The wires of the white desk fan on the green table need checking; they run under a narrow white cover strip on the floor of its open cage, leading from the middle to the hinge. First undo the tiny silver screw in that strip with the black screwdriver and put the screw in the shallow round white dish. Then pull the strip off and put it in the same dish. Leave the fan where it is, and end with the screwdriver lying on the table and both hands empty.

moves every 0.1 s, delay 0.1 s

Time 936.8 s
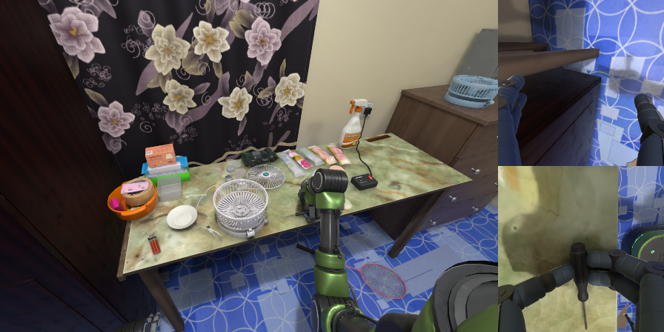C536 R555653385500600500526500404011t500485627i512514630m488513630e554650300 L422725305486586548524550417126t500575645i512426647m488426647e450658210

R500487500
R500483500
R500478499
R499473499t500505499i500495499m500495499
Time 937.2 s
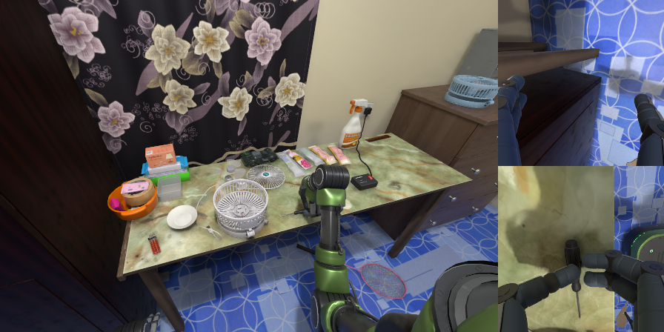C536 R555649385500600500526500404000t500491624i512509628m488508628e554649302 L422725305486586548524550417126t500575645i512426647m488426647e450658211

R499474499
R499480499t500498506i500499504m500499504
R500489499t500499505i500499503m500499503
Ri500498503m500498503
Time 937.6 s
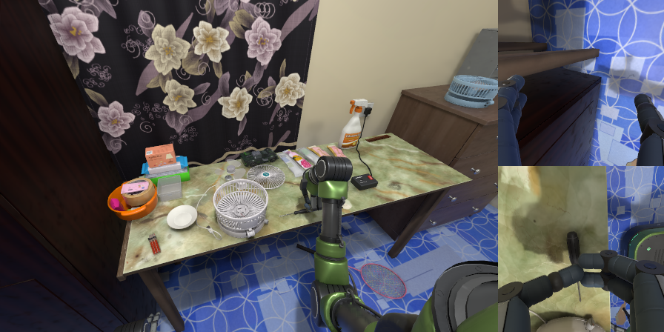C536 R555642385500600500526500404000t500493627i512506629m488506629e555646306 L422725305486586548524550417126t500575645i512426647m488426647e450658211

Rt500499501i500500501m500500501
Rt500504498i500497498m500497498
Rt500502498i500499498m500499498
Rt500494500i500507500m500507500
Rt500486501i500515501m500515501
Rt500484502i500517501m500517501
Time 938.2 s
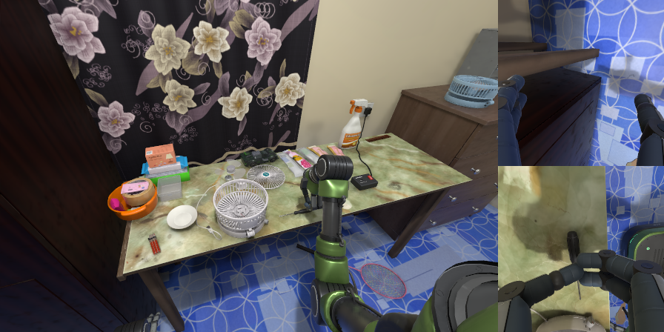C536 R555641385500600500526500404000t500493628i512505629m488505630e555646307 L422725305486586548524550417126t500575645i512426647m488426647e450658210

Rt500488501i500513500m500513500
Ri500507500
Rt500497500
hold
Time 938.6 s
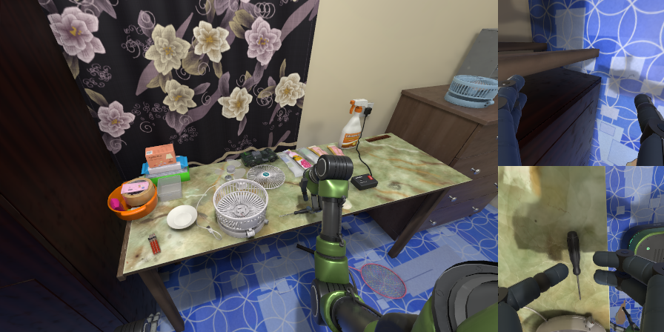C536 R555641385500600500526500404027t500477629i512522630m488521630e555646307 L422725305486586548524550417126t500575645i512426647m488426647e450658210

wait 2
R499510504t500502499i500499500m500499500
R499521509500501500500t500504498i500497499m500498499
R499527508t500502499i500499500m500499500
R499526505t500500501
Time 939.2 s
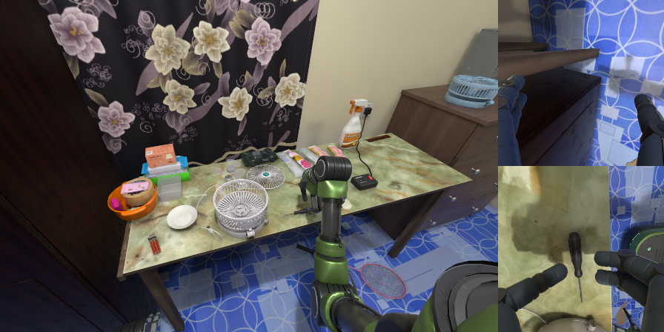C536 R555644386500600500526500404027t500478629i512522630m488522630e555646306 L422725305486586548524550417126t500575645i512426647m488426647e450658211

R500521502m500500501
R500518500t500499501
R500514499
R500510499
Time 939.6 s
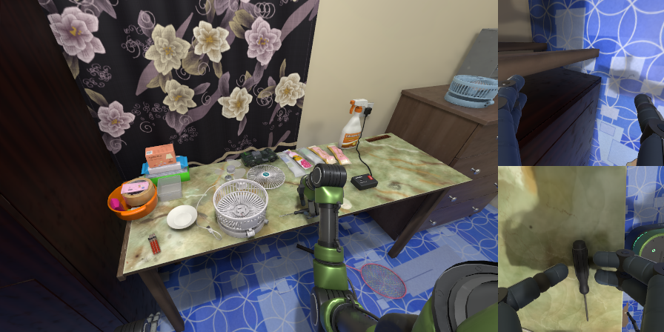C536 R555652388500600499526499403026t500478629i512521630m488522631e554648303 L422725305486586548524550417126t500575645i512426647m488426647e450658210

R500506499
R500503499
hold
hold
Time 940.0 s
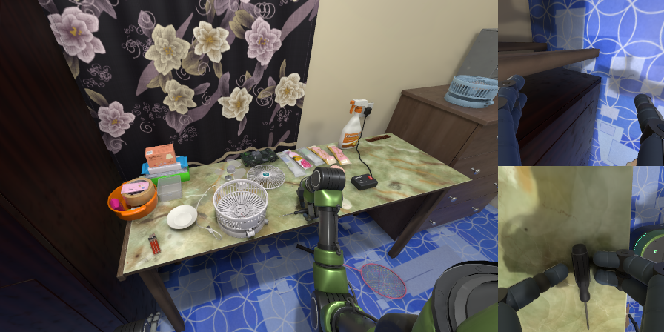C536 R555654388500600500526500403026t500478629i512521630m488522631e554649301 L422725305486586548524550417126t500575645i512426647m488426647e450658211

Rt500504501i500495500m500495500
hold
Rt500504501m500495500
Rt500504501i500495500m500495500
Rt500504501i500495501m500495500
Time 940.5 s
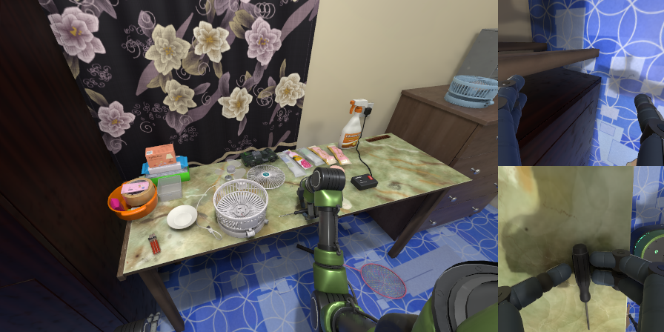C536 R555654388500600500526500403018t500482629i512517630m488517631e554649301 L422725305486586548524550417126t500575645i512426647m488426647e450658211

Rt500504501m500495500
Rt500501499i500499499m500498499
Rt500506496i500496497m500495497
Rt500511492i500492494m500492494
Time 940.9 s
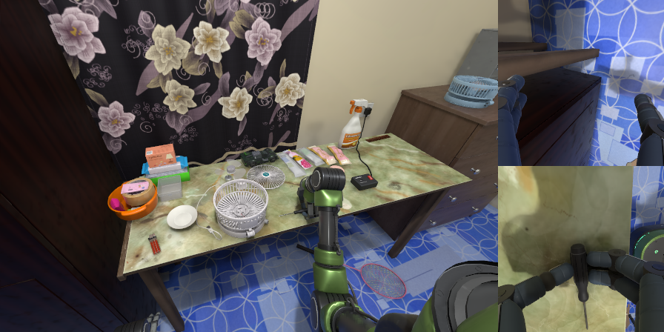C537 R554660384500600500524500403013t500484629i512514631m488514631e552655297 L420730304487586548522550416126t500575645i512426647m488426647e446664209

Rt500512493i500491495m500491495
Rm500491495
Rm500491496
Ri500491496
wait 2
R500498499
R500496499
R500495499
